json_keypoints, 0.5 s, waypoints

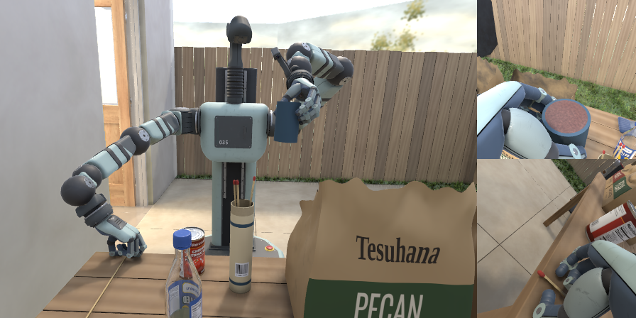R 619 -237 -4, -2 0 -100, 5 100 0, 12, tips 14 23 90, 14 57 90, 5 36 62, -8 34 56. L 630 137 363, 54 -58 -61, -73 -69 0, 45, tips 13 -9 105, 18 -66 105, 3 -66 105, -11 -63 102. Camera 1269 40 408, -97 -1 -23, -2 100 2
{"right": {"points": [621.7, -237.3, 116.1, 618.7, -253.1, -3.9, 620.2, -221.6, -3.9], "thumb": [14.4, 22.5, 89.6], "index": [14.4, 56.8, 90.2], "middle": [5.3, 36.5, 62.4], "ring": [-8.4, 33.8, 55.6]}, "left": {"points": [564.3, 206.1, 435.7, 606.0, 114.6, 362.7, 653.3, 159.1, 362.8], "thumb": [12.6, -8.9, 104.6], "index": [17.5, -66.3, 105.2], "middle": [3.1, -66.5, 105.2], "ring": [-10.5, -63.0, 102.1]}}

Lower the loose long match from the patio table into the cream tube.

{"right": {"points": [621.5, -237.7, 101.9, 617.6, -248.1, -18.0, 618.6, -228.0, -18.1], "thumb": [14.7, 34.0, 86.4], "index": [16.2, 44.3, 86.9], "middle": [5.4, 36.5, 58.1], "ring": [-8.4, 33.8, 52.6]}, "left": {"points": [566.0, 206.0, 434.6, 612.9, 119.6, 361.4, 649.6, 154.1, 361.4], "thumb": [14.3, -44.9, 94.6], "index": [16.8, -44.9, 100.2], "middle": [3.3, -54.0, 102.2], "ring": [-9.9, -57.4, 101.0]}}
